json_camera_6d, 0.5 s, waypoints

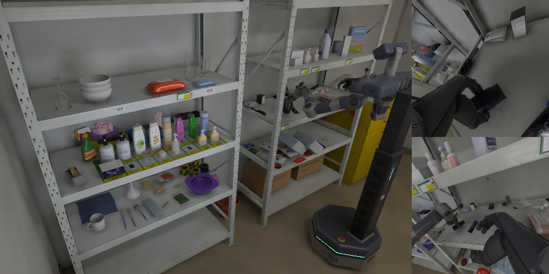R 1084 -389 2220, -75 67 -4, -48 -49 73, 48, tips 15 15 124, 24 77 125, 6 77 126, -10 40 66, -22 39 60. L 668 -226 2335, 3 87 49, 99 2 -10, 40, tips 15 -19 124, 24 -74 125, 7 -74 125, -10 -41 57, -21 -41 52. Base. Camera 942, 0 -88 -47
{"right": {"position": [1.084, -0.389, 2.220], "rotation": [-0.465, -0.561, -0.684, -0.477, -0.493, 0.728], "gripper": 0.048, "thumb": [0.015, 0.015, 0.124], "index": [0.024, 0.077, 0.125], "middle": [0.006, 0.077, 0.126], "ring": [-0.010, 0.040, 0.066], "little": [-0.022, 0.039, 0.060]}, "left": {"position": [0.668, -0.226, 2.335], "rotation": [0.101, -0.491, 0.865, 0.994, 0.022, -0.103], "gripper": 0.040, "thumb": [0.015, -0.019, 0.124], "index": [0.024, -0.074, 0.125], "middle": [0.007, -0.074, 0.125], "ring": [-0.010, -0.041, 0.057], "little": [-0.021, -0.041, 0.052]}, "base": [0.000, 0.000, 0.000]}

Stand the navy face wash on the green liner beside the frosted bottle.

{"right": {"position": [1.077, -0.381, 2.222], "rotation": [-0.235, -0.465, -0.853, -0.642, -0.585, 0.496], "gripper": 0.043, "thumb": [0.015, 0.018, 0.124], "index": [0.023, 0.077, 0.125], "middle": [0.006, 0.077, 0.125], "ring": [-0.010, 0.041, 0.066], "little": [-0.021, 0.039, 0.059]}, "left": {"position": [0.744, -0.247, 2.297], "rotation": [0.281, -0.644, 0.712, 0.926, -0.012, -0.376], "gripper": 0.025, "thumb": [0.018, -0.057, 0.111], "index": [0.021, -0.053, 0.119], "middle": [0.006, -0.055, 0.118], "ring": [-0.010, -0.042, 0.056], "little": [-0.021, -0.041, 0.051]}, "base": [0.000, 0.000, 0.000]}
